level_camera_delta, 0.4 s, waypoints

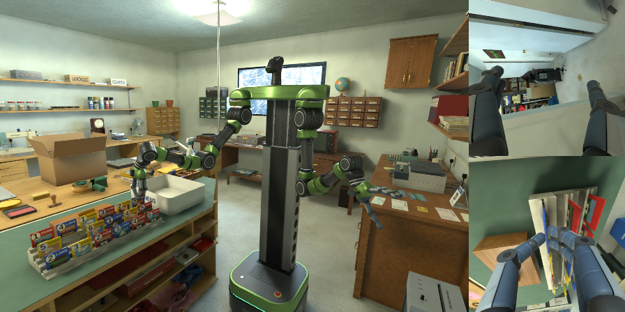R -474 462 1145, -3 98 -19, 82 -8 -56, 0, tips 0 -10 146, 12 7 147, -12 8 147. L 574 391 844, 33 31 -89, -11 95 29, 126, tips 0 75 145, 12 -74 147, -12 -74 147. Base. Camera 587, 0 22 98, 100 -1 0

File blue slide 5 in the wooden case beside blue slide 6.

R500444511500499500501t500510495i500493496m500491496 L499500500502500500500 B501500500
